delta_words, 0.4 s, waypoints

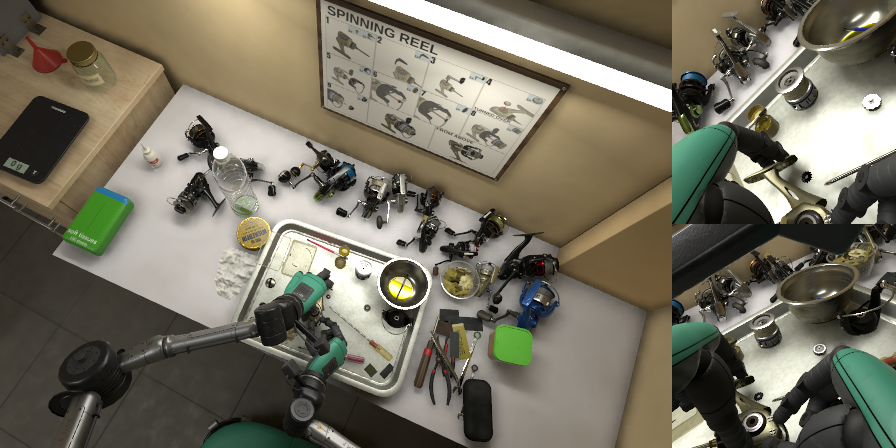R -38 1005 148, -33 61 72, 92 3 39, 4, tips 15 33 124, 16 60 125, 7 44 75, -10 40 66, -22 39 59. L -44 1013 204, 3 100 2, -54 3 -84, 82, tips 15 2 126, 23 -95 127, 6 -97 126, -10 -43 56, -22 -41 51. Base. Camera 1039, 0 93 36, 100 0 0

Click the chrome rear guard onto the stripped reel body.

R down 1 tipaway 0 close 1t500500500i500500500m500500500r500500500l500500499 L down 3 tipaway 0 close 15t503463500i499522501m500520499r500500500l501501501 B500500500
